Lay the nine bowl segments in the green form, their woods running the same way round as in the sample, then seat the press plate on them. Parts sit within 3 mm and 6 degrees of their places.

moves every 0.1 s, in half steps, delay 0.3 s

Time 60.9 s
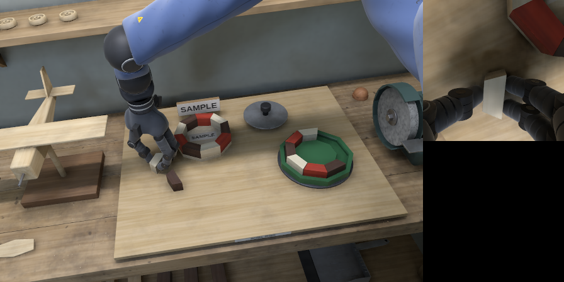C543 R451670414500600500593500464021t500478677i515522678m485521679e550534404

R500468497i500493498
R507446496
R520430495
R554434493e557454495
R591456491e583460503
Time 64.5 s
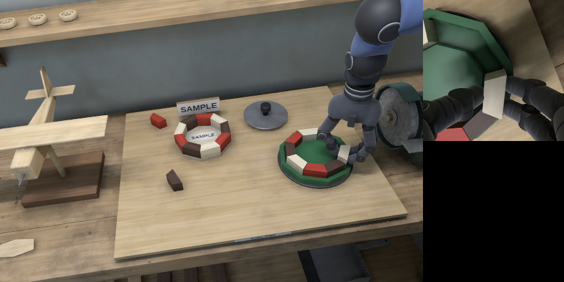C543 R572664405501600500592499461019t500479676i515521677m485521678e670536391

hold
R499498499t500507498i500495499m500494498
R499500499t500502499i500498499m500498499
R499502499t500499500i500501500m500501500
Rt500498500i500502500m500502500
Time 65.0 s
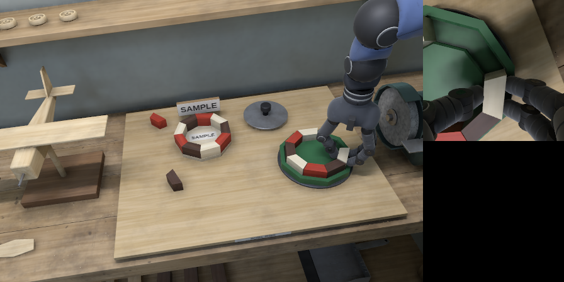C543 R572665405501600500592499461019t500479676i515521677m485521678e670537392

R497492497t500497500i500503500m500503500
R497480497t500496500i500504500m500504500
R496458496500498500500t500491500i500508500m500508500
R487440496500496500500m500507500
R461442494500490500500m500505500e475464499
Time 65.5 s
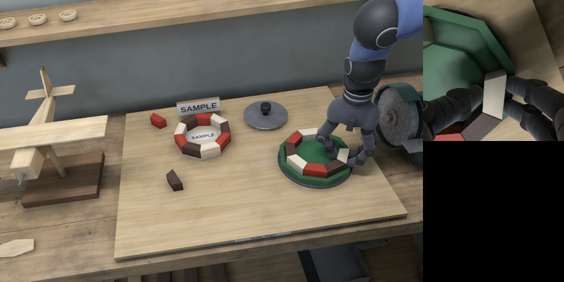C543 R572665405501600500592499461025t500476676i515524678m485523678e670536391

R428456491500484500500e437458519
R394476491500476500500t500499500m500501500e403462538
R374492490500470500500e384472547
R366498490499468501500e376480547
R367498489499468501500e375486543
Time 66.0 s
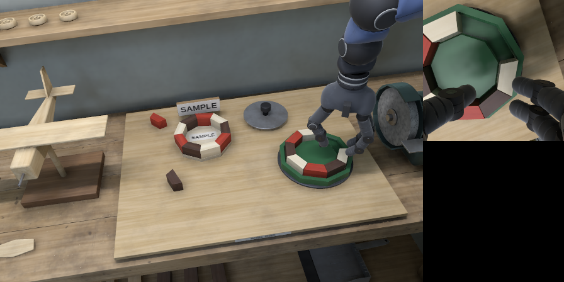C543 R562653404501600500595499470041t500468676i515531678m485531678e657526394

R367496486500468503500e376490536
R366496487501468501500e374492530
R366498487501468501500e374496524
R364498489500466503500e377498516
R367498489500468503500e380502510
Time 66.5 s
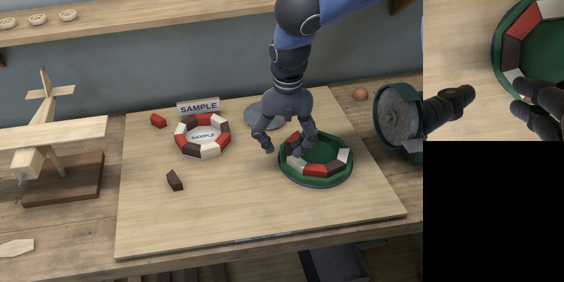C543 R527653401501600500600499499042t500467676i515531678m485531678e621520404

R366498487500468503500e380504505
R366498487500468503500e380504499
R370502489501468501500
R377514490501470501500
R391526491501474501500
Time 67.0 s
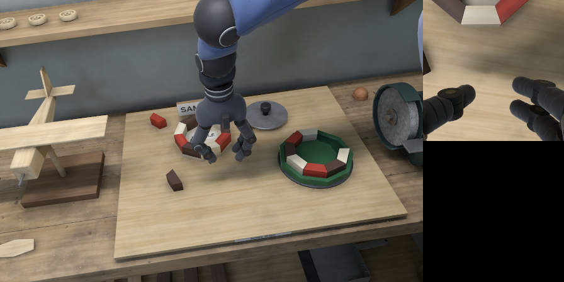C543 R491653398501600499596499529042t500467676i515531678m485531678e585519405

R427528493501482504500
R462524495501490504500
R489512500
hold
R500498497
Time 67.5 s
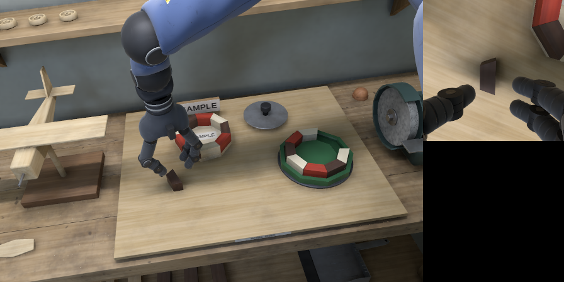C543 R465659396501600499587500549042t500467676i515531678m485531678e562524404

hold
hold
hold
R499508499t500501500m500499500
R499520499t500504499i500497499m500497499
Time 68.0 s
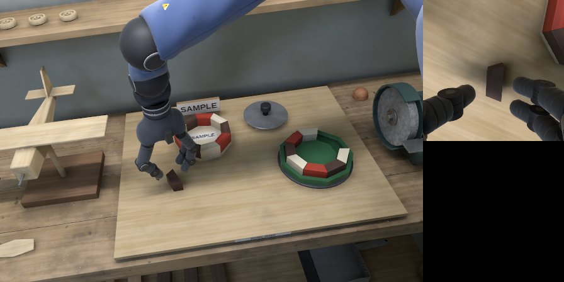C543 R464660396500600500587500550042t500467676i515531678m485531678e562524404

R500532500t500501500i500499500m500499500
R500534500t500504499i500497499m500497499e487520507
R499530499t500501501i500498501m500498501
R497520497t500502500i500499500m500498500
Rt500500501i500499501
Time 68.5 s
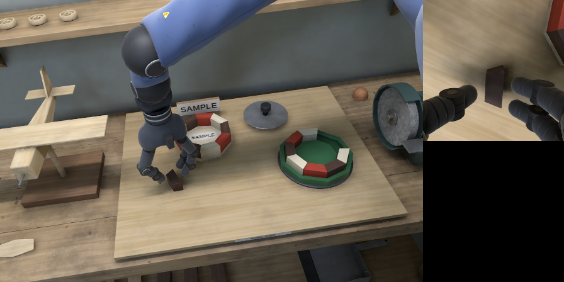C543 R464666397500600500587500550038t500469676i515530677m485529678e561528405

R500500497
R500498497
hold
Rt500505500i500496500m500497500
R499500499t500506500i500495500m500496501
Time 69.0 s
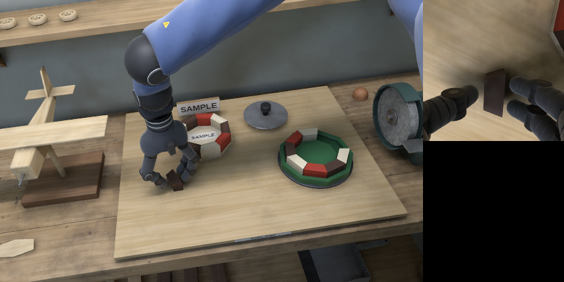C543 R464669397500600500587500550035t500471677i515528678m485528678e560529406

R500502497t500506500i500495500
R500502497t500506500i500495500m500495500
R500502497501500499500t500506500i500495500m500494500
Rt500501500i500495500m500494500
Rt500503498i500498499m500498499
Rt500507497i500496498m500496498
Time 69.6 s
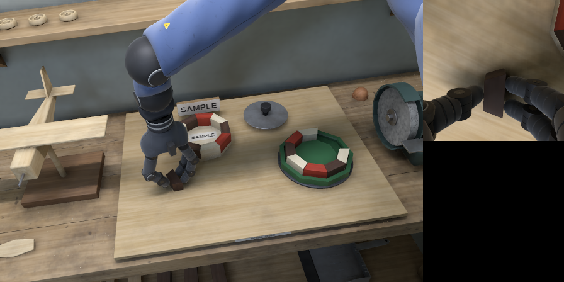C543 R464669397500600500587500550022t500478677i515522678m485523678e560530406

Rt500512496i500494497m500494497
Rt500511496i500493497m500493497
R499484496m500492497
R500468497i500492498
R507444499500498500500
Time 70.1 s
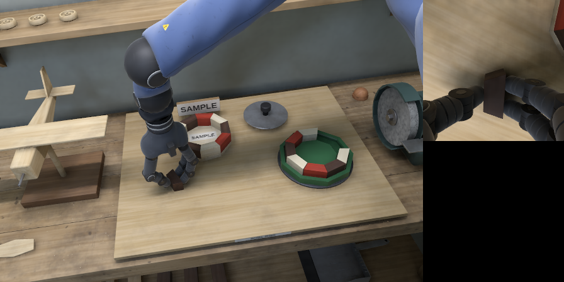C543 R464670397500600500587500550019t500480676i515521678m485522678e559530406

R520432503
R552436511499494499500
R587454522499488499500
R618474531500486500500e613474502
R635490537500484500500e623480501
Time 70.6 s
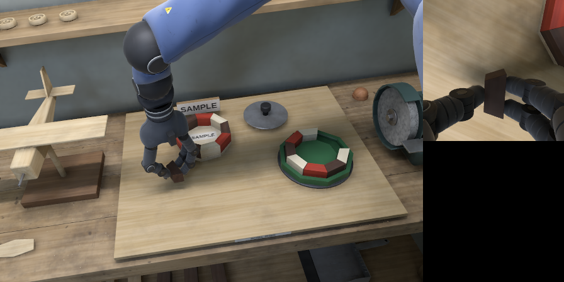C543 R467658398500600500586500551019t500480676i515521678m485522678e568521404

R641496537500482497500
R636498535500482497500
R636500535500484497500e627500491
R638498537500484497500e629500484
R639496535500482497500e629502479
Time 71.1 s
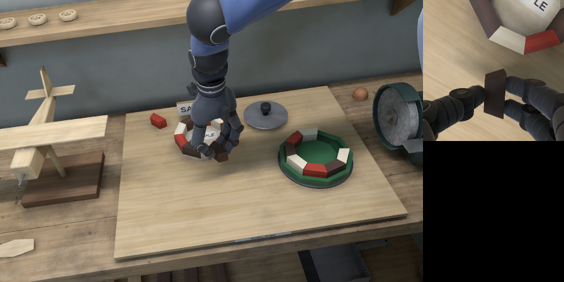C543 R501654407500600501578500563019t500480676i515521678m485522678e602516404

R639496535500482497500e629506473
R639498535500484497500e627510467
R638498537500484497500e622514463
R629500534500484497500e610518464
R611504529500486497500e593522469
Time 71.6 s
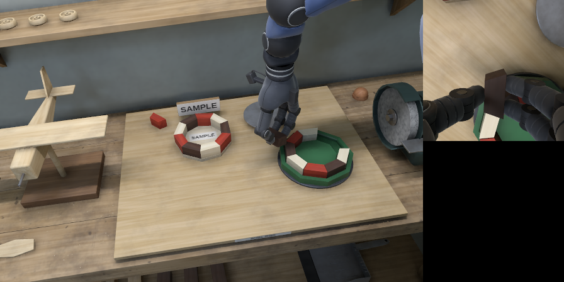C543 R538654417500600500566500575019t500480676i515521678m485522678e637517397

R575506520e564526483
R539506509501496496500e538526497
R513502502
hold
hold
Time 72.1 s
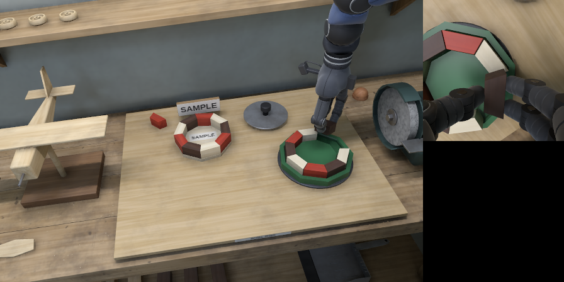C543 R566655425499600500558500582019t500480676i515521678m485522678e659523391

R499510496503500500500e517530509
R499524496506500500500e528554518
R499532496504500501500e524566522
R494530497e518560522
R494524497e508544517
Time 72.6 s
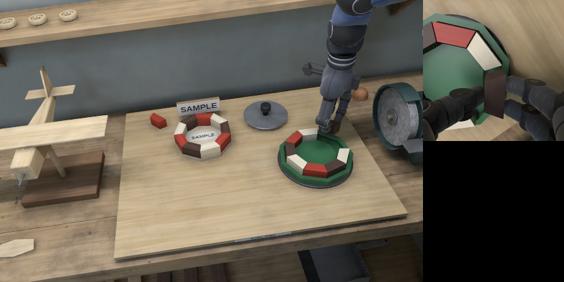C543 R567658425500600502557498582019t500480676i515521678m485522678e661528392

R496518499e504524510
R497508497
hold
hold
hold
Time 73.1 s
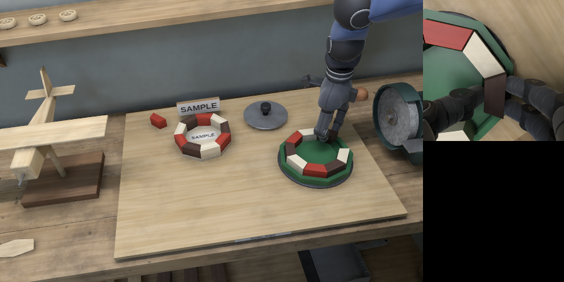C543 R566665425500600503557498582019t500480676i515521678m485522678e663537396

R497500497t500505499i500496499m500496499
R497502497t500499500i500499500m500499500
R499502499t500499500i500501500m500502500
Rt500498500i500503500m500503500
R500492497t500497500i500504500m500504500
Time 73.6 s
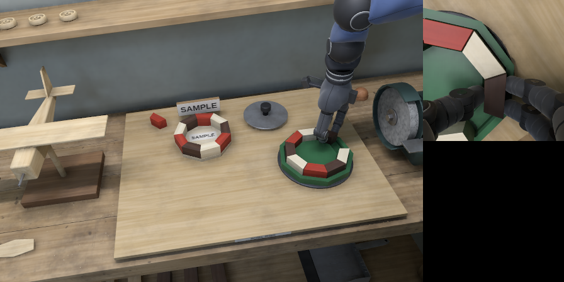C543 R566665425500600503557498582020t500479677i515521678m485522678e663537396

R497478497t500491500i500508500m500507500
R482452501503500500500t500490500i500508500m500507500
R462432506503502500500
R426428515506502500500e443454510
R393438525508502500500e409452524
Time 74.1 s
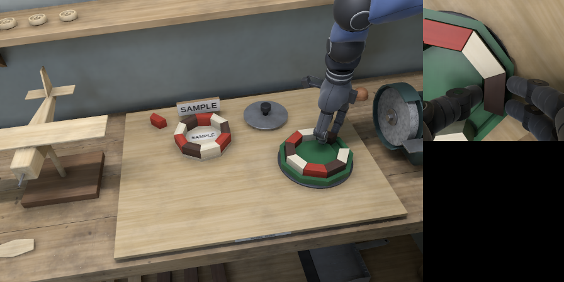C543 R566663425500600503557498582033t500472677i515528679m485528678e662535396

R372462531511504500500e389466535
R366484531513504502500e380484540
R366496531513504502500e379492539
R365496533514502503500e376496533
R365498533514502503500e376500527
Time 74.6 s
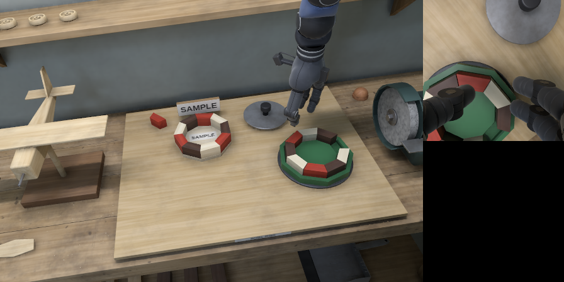C543 R542649432500599510559492580043t500467677i515532679m485531678e637525402

R366496531514504503500e378504523
R365496533514504503500e377508519
R365498533514504503500e375510512
R362498533514502503500e373514506
R359498533514502503500e370518500
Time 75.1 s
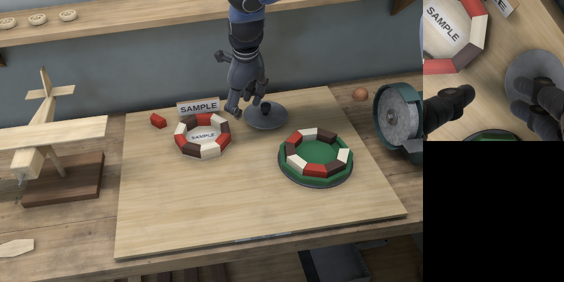C543 R506649441499598521562484577043t500467677i515532679m485532678e602523408

R358498531514504503500e369522496
R358498531515504505500e367526489
R365498530515502505500e373528483
R376500527513502504500e382532481
R408506522511502503500
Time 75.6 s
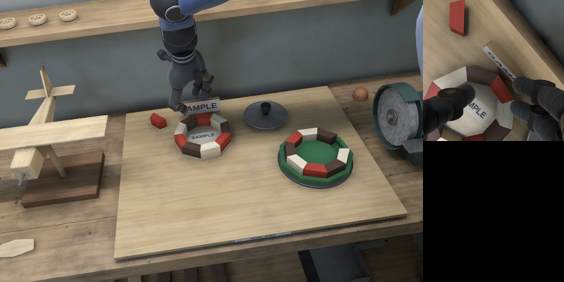C543 R469649450498595531565477573043t500467677i515532679m485532678e566527406

R445518514
R481532510
R503542506
R513544504
R511534503
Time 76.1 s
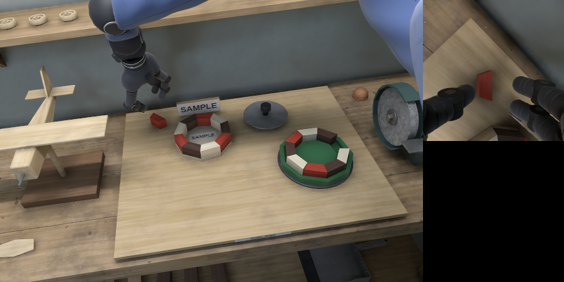C543 R444652456498593538566473570043t500467677i515532679m485532678e546534403

R506516500
R500504497501500501500
hold
hold
R499508499497500500500t500504500i500496500m500497500
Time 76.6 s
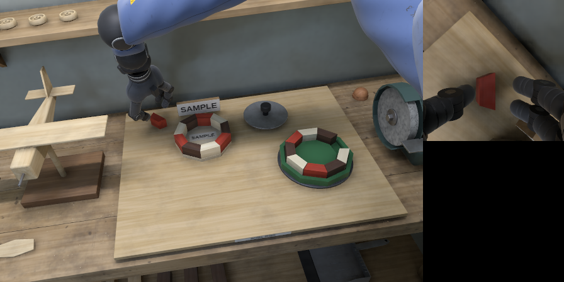C543 R446661457497592539566473570043t500467677i515532679m485532678e547538405

R500522500493500498500t500504499i500497499m500497499
R501534501490500498500t500503500i500497500m500497500
R499536501487498498500t500503499i500497499m500497499
R500528500490500498500t500500501i500499500m500501500
R500520497493500498500t500499500m500499500
